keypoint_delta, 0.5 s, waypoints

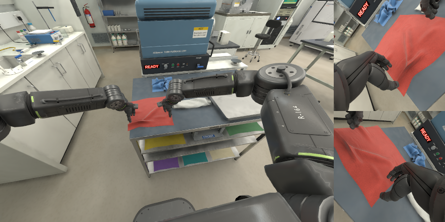R 6 453 420, 10 98 -16, -39 18 90, 42, tips 12 12 105, 18 66 105, 3 67 106, -10 67 102, -23 68 92. L -188 453 388, -1 98 -18, -1 -18 -98, 42, tips 13 -12 105, 18 -67 106, 3 -66 106, -10 -67 102, -23 -68 92. Base. Camera 504, 0 72 69, 100 0 0

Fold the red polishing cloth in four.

R506532455504499500499500487t500501500i500499500m500499500r500500500l500500500 L517532466490498498504500487t500499500i500501500m500501500r500500500l500500500
